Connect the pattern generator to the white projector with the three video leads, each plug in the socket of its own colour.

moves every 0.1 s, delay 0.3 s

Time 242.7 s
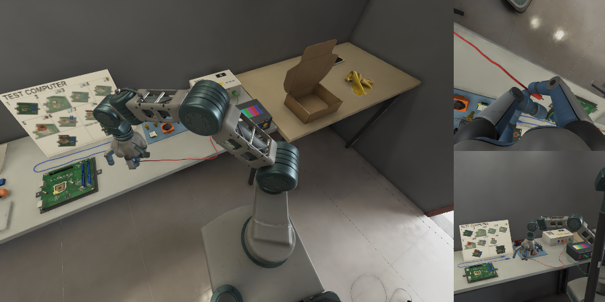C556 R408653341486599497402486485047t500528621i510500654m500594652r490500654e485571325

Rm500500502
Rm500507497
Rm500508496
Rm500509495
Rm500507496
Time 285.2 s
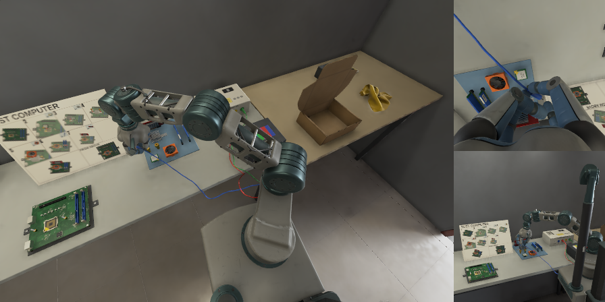C556 R410652356488599506413486548013t500528621i510500654m500559658r490500655e485579328

Rm500519495
Rm500519494
Rm500517494
Rm500513495
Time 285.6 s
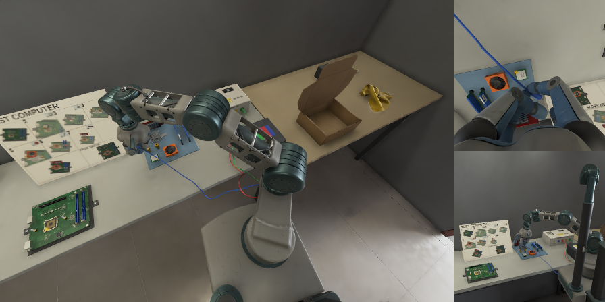C556 R410652356488599506413486548034t500528621i510500654m500581656r490500655e485579328

hold
hold
Rm500498503
Rm500506498
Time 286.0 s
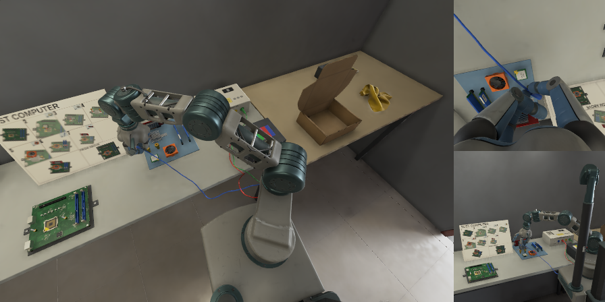C556 R410652356488599506413486548053t500528621i510500654m500600649r490500655e485579328

Rm500507497
Rm500509496
Rm500507497
Rm500506497
Rm500506497
Rm500506497
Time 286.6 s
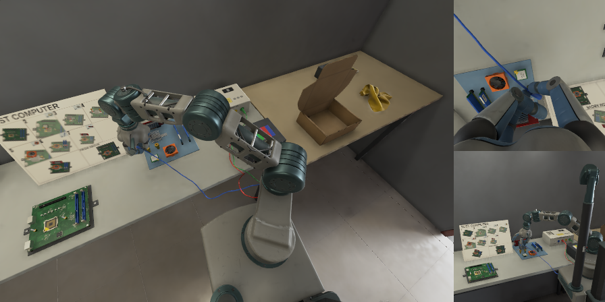C556 R410652356488599506413486548061t500528621i510500654m500607647r490500655e485579328

hold
hold
Rm500506496
hold
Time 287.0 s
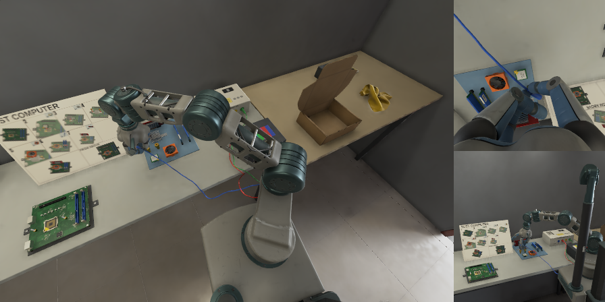C556 R410652356488599506413486548070t500528621i510500654m500617642r490500655e485579328

Rm500506496
Rm500505496
hold
hold
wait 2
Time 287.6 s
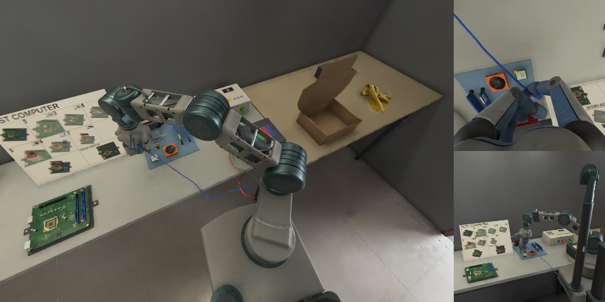C556 R410652356488599506413486548078t500528621i510500654m500625637r490500655e485579328

hold
R509500507501502501500
R519499514501505502500
R531497523501508503500
R538496528502509503500
R541497530502510502500e533493502
R542497530502510502500
